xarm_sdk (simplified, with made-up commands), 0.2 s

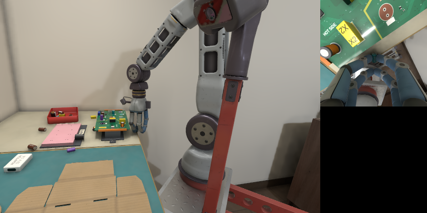R 620 -17 817, -6 -1 -100, 17 -99 0, 7, tips 19 -10 147, 18 13 147, -18 6 146, -18 -6 146. Base. Camera 224 591 1129, 43 -87 -26, -88 -46 8
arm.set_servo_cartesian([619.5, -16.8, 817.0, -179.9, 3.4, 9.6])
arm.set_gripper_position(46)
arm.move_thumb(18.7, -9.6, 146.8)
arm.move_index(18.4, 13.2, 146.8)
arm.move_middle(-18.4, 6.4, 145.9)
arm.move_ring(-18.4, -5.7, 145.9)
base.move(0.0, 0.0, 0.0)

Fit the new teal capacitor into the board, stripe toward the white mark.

arm.set_servo_cartesian([620.6, -17.3, 840.8, -179.8, 3.4, 9.8])
arm.set_gripper_position(0)
arm.move_thumb(18.7, -4.3, 144.7)
arm.move_index(18.4, 2.8, 142.8)
arm.move_middle(-18.4, 0.8, 143.4)
arm.move_ring(-18.4, -0.1, 143.5)
